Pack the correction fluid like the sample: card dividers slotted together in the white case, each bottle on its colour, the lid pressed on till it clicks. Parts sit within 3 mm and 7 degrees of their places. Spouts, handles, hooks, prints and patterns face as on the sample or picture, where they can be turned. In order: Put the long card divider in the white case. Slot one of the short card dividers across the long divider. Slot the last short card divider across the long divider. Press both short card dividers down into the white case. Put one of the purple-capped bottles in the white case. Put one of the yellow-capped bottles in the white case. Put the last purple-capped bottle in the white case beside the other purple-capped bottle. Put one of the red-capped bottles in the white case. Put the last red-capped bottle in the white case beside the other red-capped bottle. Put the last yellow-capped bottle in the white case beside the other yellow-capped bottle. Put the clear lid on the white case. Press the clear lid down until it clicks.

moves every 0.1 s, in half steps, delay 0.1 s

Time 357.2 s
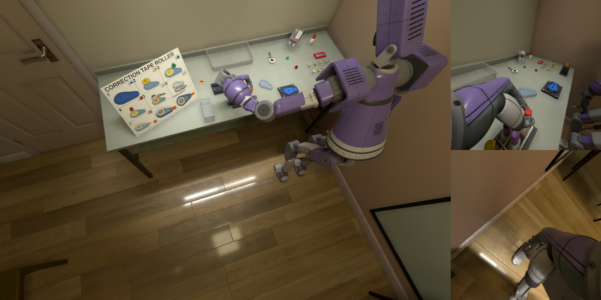C568 R729875430468585541526549417096t515488623i521606624m504606625r487607622e743749418 L551751450560575473461499408005t516468625i516441626m506456569r490458561e559713388

hold
L500510500
L503520499
L504528497
L502528496t500494498
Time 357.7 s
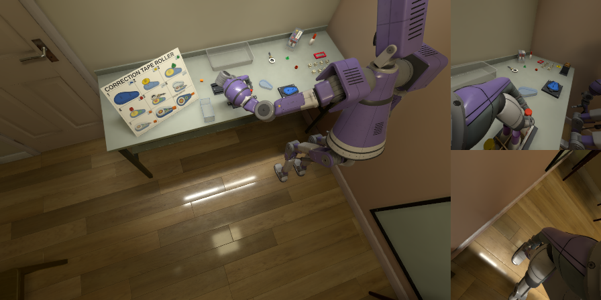C568 R729875430468585541526549417096t515488623i521606624m504606625r487607622e743749418 L551753450560575473461499408005t516468625i516441626m506456569r490458561e559713388

L501520498
L500512500
hold
hold
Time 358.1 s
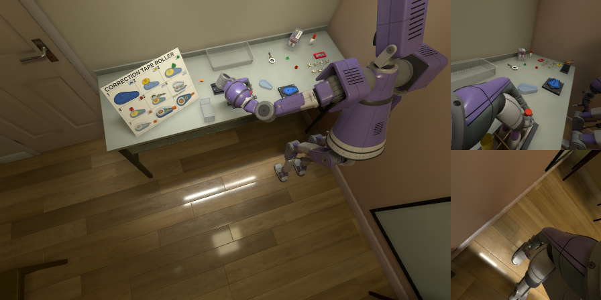C568 R729875430468585541526549417096t515488623i521606624m504606625r487607622e743749418 L551757449560575473461499408005t515468625i516441626m506456569r490458560e560715389

hold
Lt500495499i500504499
Lt500498500i500502500
L500502500t500501500i500499500
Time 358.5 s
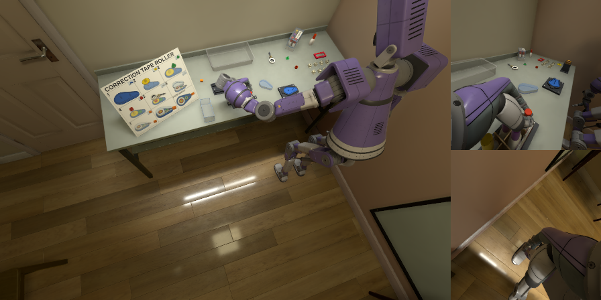C568 R729875430468585541526549417096t515488623i521606624m504606625r487607622e743749418 L551758449560576473461499408006t515468625i515440626m506456569r490458560e560715389

hold
Lt500502500i500498500
Lt501502500i500498500
Lt500504500i499496500
Lt500502500
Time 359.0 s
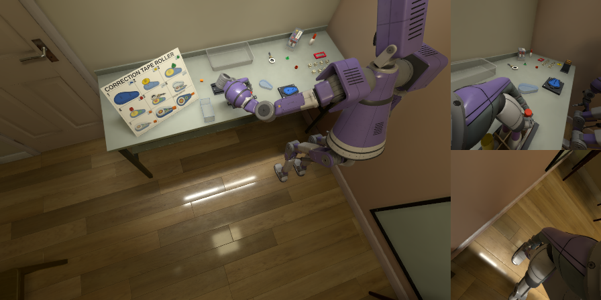C568 R729875430468585541526549417096t515488623i521606624m504606625r487607622e743749418 L551758450560576473461499408008t515470625i516439626m506456569r490458560e560715389

hold
Li500499500
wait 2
L501484498
L500462500
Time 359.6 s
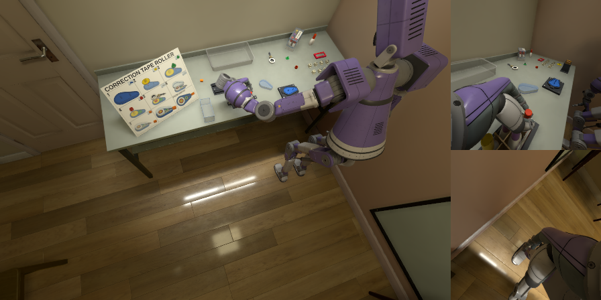C568 R729875430468585541526549417096t515488623i521606624m504606625r487607622e743749418 L551758450560576473461499408012t515473625i515436626m507456569r490458560e560715389

L500436500i500499500m500500502r500500502
L500424500t500499500r500501503
L500434500m500500502r500501504
L500456500m500500502r500501503e489478492
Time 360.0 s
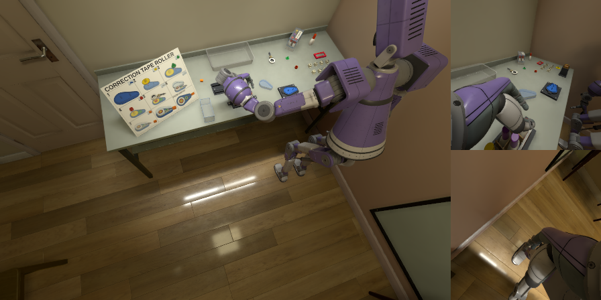C568 R729875430468585541526549417096t515488623i521606624m504606625r487607622e743749418 L551746449560576473461499408012t515473625i515435626m507456570r490459562e558711386

L500480500i500500499m500500502r500500502
hold
Lm500500502r500500501
hold
